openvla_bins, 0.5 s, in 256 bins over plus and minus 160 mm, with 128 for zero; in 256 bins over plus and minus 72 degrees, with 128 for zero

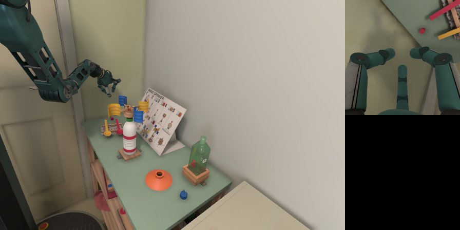R -409 -146 1080, -5 61 79, -69 56 -47, 31, tips 0 -24 152, 21 12 152, -21 12 152. Base. Camera 587, 11 -90 -43

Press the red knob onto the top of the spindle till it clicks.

124 159 143 128 128 128 55 128 128 128 128 128 128 128 128 128 128 128 128
